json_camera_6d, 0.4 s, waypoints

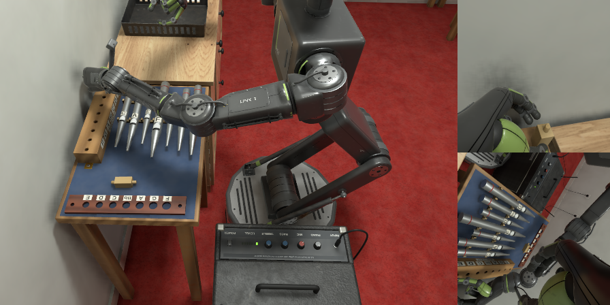R -215 -413 1097, -79 59 17, 59 80 -2, 35, tips 15 22 124, 24 72 125, 6 72 125, -10 40 66, -21 39 59. L -423 -266 1236, 0 -22 97, 100 1 0, 36, tips 14 -21 124, 24 -72 125, 6 -72 125, -10 -41 64, -21 -39 58. Base. Camera 1717, 1 -62 -79
{"right": {"position": [-0.215, -0.413, 1.097], "rotation": [0.148, -0.079, 0.986, 0.594, 0.804, -0.025], "gripper": 0.035, "thumb": [0.015, 0.022, 0.124], "index": [0.024, 0.072, 0.125], "middle": [0.006, 0.072, 0.125], "ring": [-0.010, 0.040, 0.066], "little": [-0.021, 0.039, 0.059]}, "left": {"position": [-0.423, -0.266, 1.236], "rotation": [0.013, -0.975, -0.222, 1.000, 0.014, 0.001], "gripper": 0.036, "thumb": [0.014, -0.021, 0.124], "index": [0.024, -0.072, 0.125], "middle": [0.006, -0.072, 0.125], "ring": [-0.010, -0.041, 0.064], "little": [-0.021, -0.039, 0.058]}, "base": [0.000, 0.000, 0.000]}

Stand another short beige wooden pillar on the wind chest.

{"right": {"position": [-0.215, -0.413, 1.096], "rotation": [0.148, -0.080, 0.986, 0.595, 0.804, -0.024], "gripper": 0.035, "thumb": [0.015, 0.022, 0.124], "index": [0.024, 0.072, 0.125], "middle": [0.006, 0.072, 0.125], "ring": [-0.010, 0.041, 0.066], "little": [-0.021, 0.039, 0.059]}, "left": {"position": [-0.351, -0.251, 1.101], "rotation": [0.388, -0.919, 0.068, 0.922, 0.388, -0.010], "gripper": 0.036, "thumb": [0.015, -0.020, 0.124], "index": [0.024, -0.072, 0.125], "middle": [0.006, -0.072, 0.125], "ring": [-0.010, -0.041, 0.065], "little": [-0.021, -0.039, 0.059]}, "base": [0.000, 0.000, 0.000]}
